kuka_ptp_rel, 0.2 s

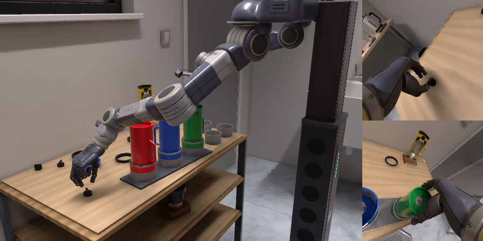R joints -2 72 -93 94 43 -114 129, 417 16 231, 2 -1 -100, 79 -61 2, 92, tips 14 -9 124, 24 98 127, 6 98 126, -10 42 56, -22 42 51. L joints 64 59 -98 59 26 -59 86, 521 521 67, 0 0 -100, -42 -91 0, 24, tips 15 -27 124, 24 -66 125, 6 -66 126, -10 -40 66, -21 -39 60. Torso joints 670. Base. Camera -345 1141 615, 56 -77 -31, -81 -59 -1

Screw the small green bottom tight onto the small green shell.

R: PTP_REL {A1 2.07, A2 0.81, A3 -1.76, A4 2.76, A5 -1.24, A6 3.21, A7 -4.49}
R: GRIP(95.5)
R: SET_index({index_x -0.5, index_y 4.9, index_z -1.5})
R: SET_middle({middle_x 0.0, middle_y 3.3, middle_z -0.4})
R: SET_ring({ring_x 0.1, ring_y -0.6, ring_z 3.7})
R: SET_little({little_x 0.0, little_y -0.5, little_z 1.1})
L: PTP_REL {A1 0.01, A2 -0.01, A3 -0.02, A4 0.07, A5 -0.05, A6 -0.05, A7 0.06}
